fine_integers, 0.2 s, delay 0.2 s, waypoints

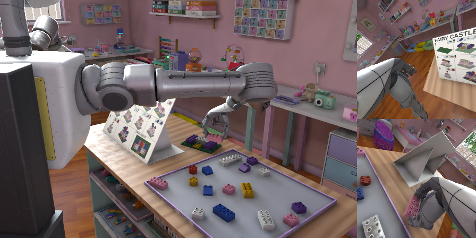R 507 -519 95, -1 0 -100, 35 94 0, 57, tips 13 15 134, 26 88 135, 7 88 135, -11 47 60. L 552 107 315, 0 0 -100, -100 0 0, 104, tips 9 10 133, 25 -112 135, 6 -113 135, -11 -113 131. Base. Camera -726 -490 634, 93 10 -36, 10 -99 0
50731,-51904,9478,-5527,-30874,47,5693,1278,1511,13384,2569,8808,13547,684,8839,13494,-1071,4688,6011,55213,10673,31509,-22217,22206,47,10370,877,993,13309,2488,-11240,13487,650,-11261,13530,-1132,-11319,13131,0,0,0

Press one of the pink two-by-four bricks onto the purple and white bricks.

59435,-46238,8998,-7479,-30469,-9,4270,1772,6059,11956,2356,6332,13127,604,6566,12892,-1070,4695,6014,55164,10642,31534,-22227,22217,22,10370,877,993,13309,2488,-11240,13487,650,-11262,13530,-1132,-11319,13131,6,-20,11
